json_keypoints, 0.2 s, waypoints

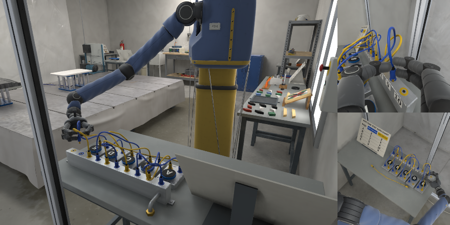R 790 -676 153, 81 57 -10, 57 -82 -2, 3, tips 0 -16 159, 15 5 160, -15 14 160. Base. Camera 1641 -107 605, -93 -15 -34, -16 99 0
{"arm": {"points": [692.2, -745.2, 164.5, 783.2, -667.1, 152.8, 796.4, -685.9, 152.3], "thumb": [0.0, -15.6, 158.8], "index": [15.2, 5.4, 159.6], "middle": [-15.2, 14.2, 160.2]}, "base": [0.0, 0.0, 0.000]}

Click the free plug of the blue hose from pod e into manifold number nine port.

{"arm": {"points": [727.5, -721.8, 145.9, 818.4, -643.1, 140.0, 830.2, -659.2, 139.8], "thumb": [0.0, -6.0, 153.2], "index": [15.2, -0.4, 156.8], "middle": [-15.2, 6.6, 156.4]}, "base": [0.4, 0.3, 0.000]}
